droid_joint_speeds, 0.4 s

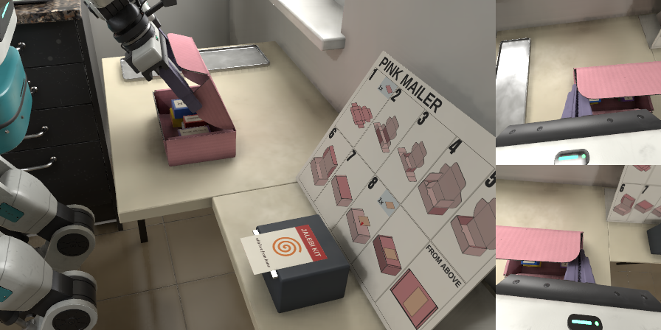R joints 130 27 -127 127 76 -61 106, 465 -118 136, 53 -2 -85, -8 -100 -3, 3. L joints 90 30 -85 123 60 -95 94, 470 79 137, 53 0 -85, 5 -100 3, 3. Torso joints 267. Base. Camera 337 -970 607, 22 78 -59, 96 -27 1

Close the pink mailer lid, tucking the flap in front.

[-0.20, -0.08, -0.16, 0.39, -0.91, -0.25, 0.58, 0.97, -0.12, 0.04, -0.34, 0.37, -0.64, 0.00, 0.16, 0.97, -0.001, 0.000, 0.000, 0.000]
